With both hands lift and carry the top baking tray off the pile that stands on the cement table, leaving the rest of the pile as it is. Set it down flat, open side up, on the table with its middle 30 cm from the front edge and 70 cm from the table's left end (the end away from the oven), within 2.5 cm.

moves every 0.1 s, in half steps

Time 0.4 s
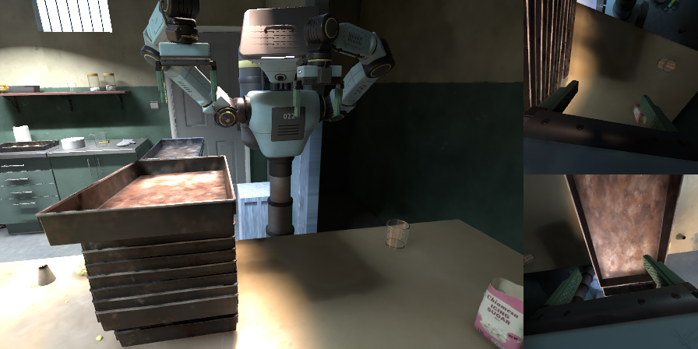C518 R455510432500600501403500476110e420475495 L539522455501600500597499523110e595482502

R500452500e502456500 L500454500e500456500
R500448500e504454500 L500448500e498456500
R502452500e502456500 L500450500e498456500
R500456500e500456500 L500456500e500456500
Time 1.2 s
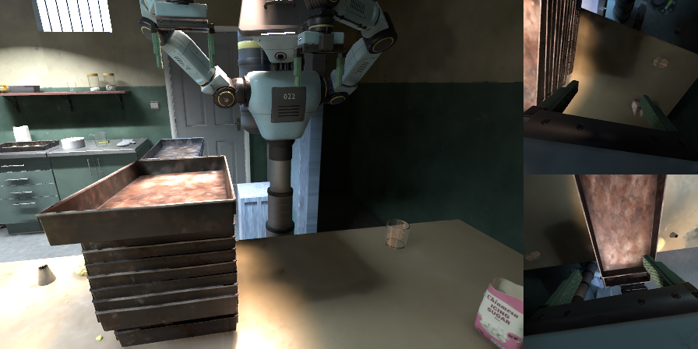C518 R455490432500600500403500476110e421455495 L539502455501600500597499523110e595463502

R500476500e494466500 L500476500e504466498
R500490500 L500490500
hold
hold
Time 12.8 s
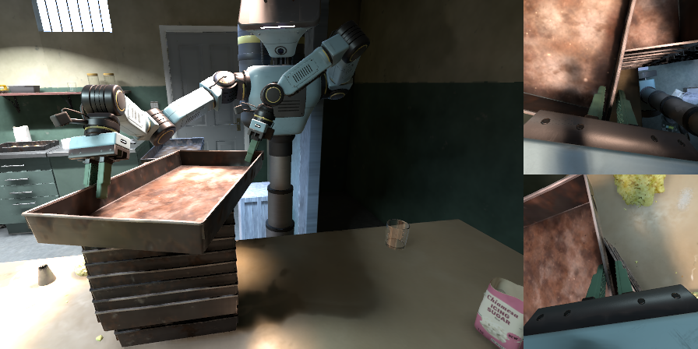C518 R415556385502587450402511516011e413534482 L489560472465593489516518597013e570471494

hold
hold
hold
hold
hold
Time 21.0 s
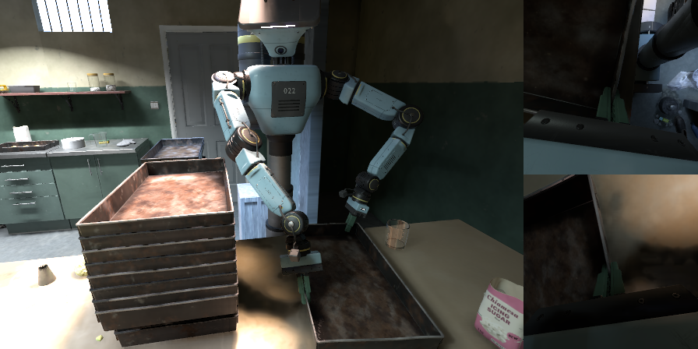C518 R530646408511590458401511496003e485548475 L584645506464592487496513599003e646537536

Re504506504 Le500516514
Le500516516
Le500516516
Le500516516
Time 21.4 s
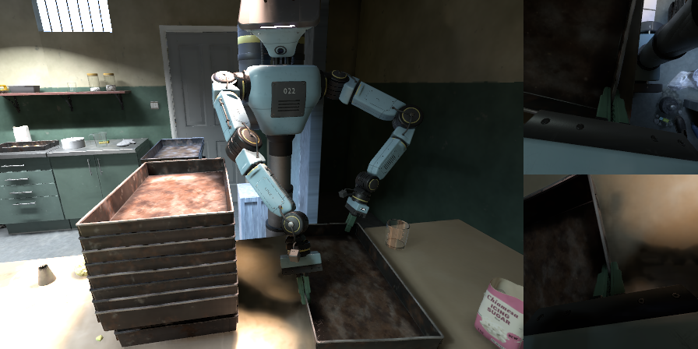C518 R530646408511590457401511496003e485548475 L584645506464592486496513599003e646537536

Le500516516
Le498516516
Le498516516
Le498516516
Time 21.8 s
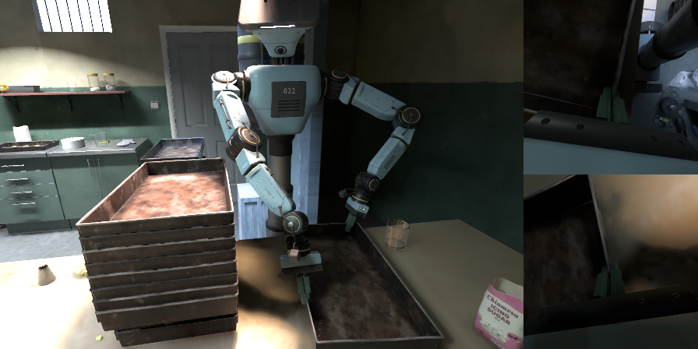C518 R530646408511590457401511496003e485548475 L584645506464592486496513599003e646537536

Le500516516
Le498516514
R490504490498502498539 L504514504500502498539e498516514
hold
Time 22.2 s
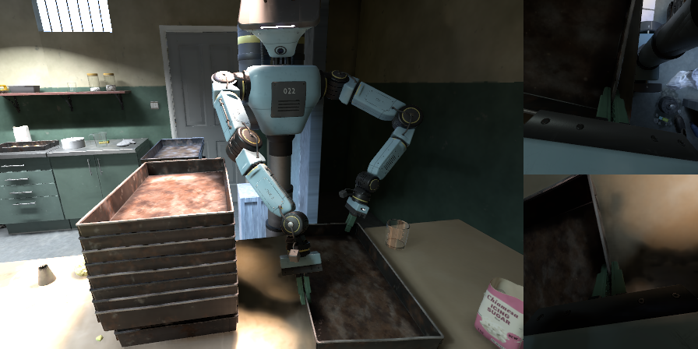C518 R529645407511589456401511496012e485549475 L585646507465593488497512599010e646537536

R492504492
hold
hold
hold
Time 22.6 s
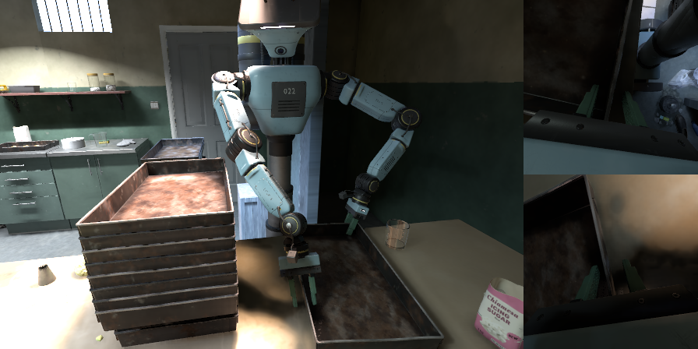C518 R529646407512589456401512497042e485549475 L585647507465593487497513599042e646539538

hold
hold
R498494494 L502492500
R498484486 L506484502
R498468472498500500500 L514470504
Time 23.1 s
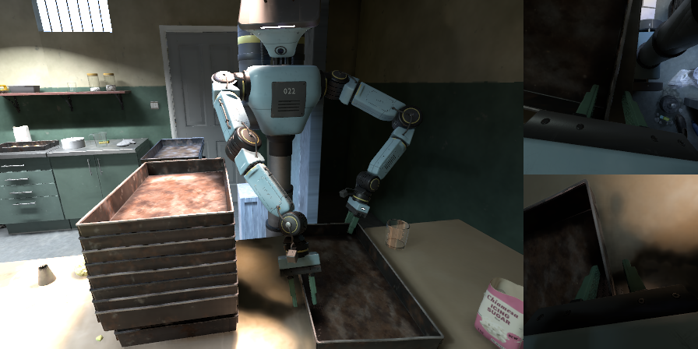C518 R529644405512589456401512497042e485548474 L586645507465593487497513599042e647538539

R498456460494500500500 L518458506
R506444446484500500500 L522446508e528464536
R516438442476500500500 L524442510
R524440446476500500500 L524446508
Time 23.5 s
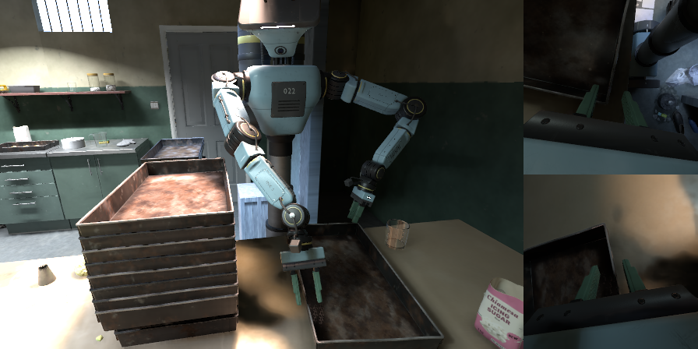C518 R530631393512583445401511495042e485543471 L591633509465593486497513599042e653530545

R522450454480500498500 L520454506
R514466468488500498500 L514468504
R506478478494500500500 L508480502
R502490490 L502490500
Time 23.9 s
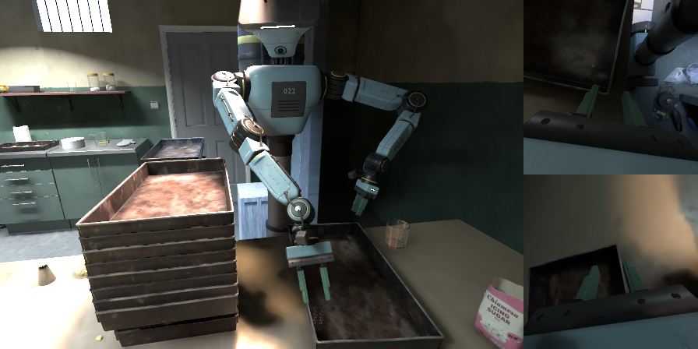C518 R533625387512578439401511495042e489541471 L593627510465593487497513599042e656524549

R500498498
hold
hold
R500500500
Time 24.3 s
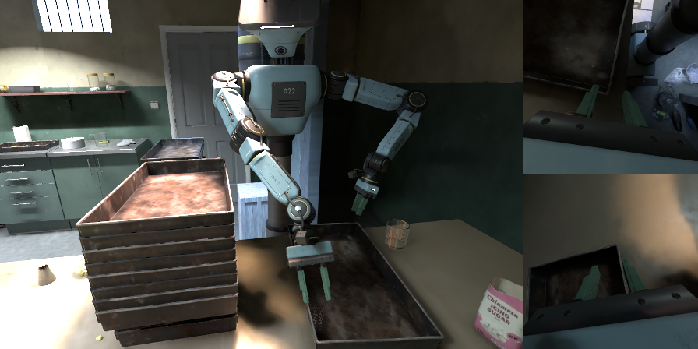C518 R533625387512578439401511495042e489541471 L593626510465593487497513599042e656524550

hold
hold
hold
hold
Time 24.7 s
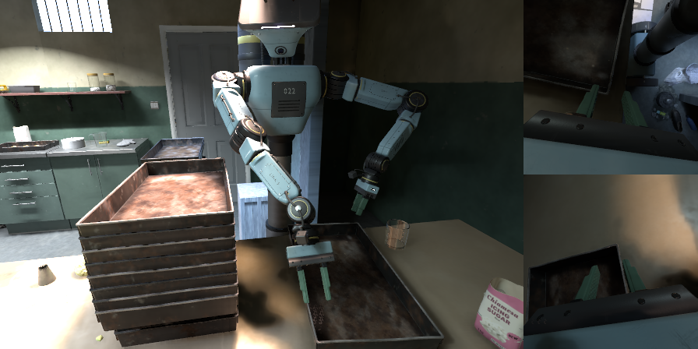C518 R533625387512578439401511495042e489541471 L593627510465593487497513599042e656524550

done
